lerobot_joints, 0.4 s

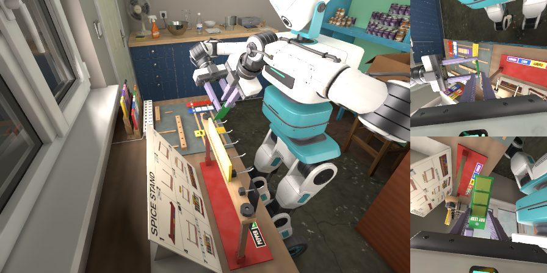R joints 80 47 -72 116 122 -58 -41, 357 18 264, -18 80 -57, -98 -22 0, 49. L joints 119 54 -93 124 120 -63 83, 368 60 307, 12 -56 -82, -17 80 -57, 17. Torso joints 353. Base. Camera 605 701 664, -19 -78 -60, -97 26 -3
{"right_j1.pos": 80.4, "right_j2.pos": 46.5, "right_j3.pos": -71.8, "right_j4.pos": 115.9, "right_j5.pos": 122.0, "right_j6.pos": -57.7, "right_j7.pos": -40.6, "right_grip.pos": 39, "left_j1.pos": 119.1, "left_j2.pos": 53.7, "left_j3.pos": -92.8, "left_j4.pos": 124.1, "left_j5.pos": 119.6, "left_j6.pos": -62.8, "left_j7.pos": 83.2, "left_grip.pos": 13, "t1.pos": 352.6, "forward.pos": 0.0, "left.pos": 0.0, "turn_left.pos": 0.0}

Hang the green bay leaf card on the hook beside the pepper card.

{"right_j1.pos": 80.4, "right_j2.pos": 46.5, "right_j3.pos": -71.7, "right_j4.pos": 115.9, "right_j5.pos": 122.0, "right_j6.pos": -57.7, "right_j7.pos": -40.6, "right_grip.pos": 37, "left_j1.pos": 117.9, "left_j2.pos": 51.9, "left_j3.pos": -93.8, "left_j4.pos": 124.6, "left_j5.pos": 117.0, "left_j6.pos": -60.9, "left_j7.pos": 84.7, "left_grip.pos": 12, "t1.pos": 352.7, "forward.pos": 0.0, "left.pos": 0.0, "turn_left.pos": 0.0}
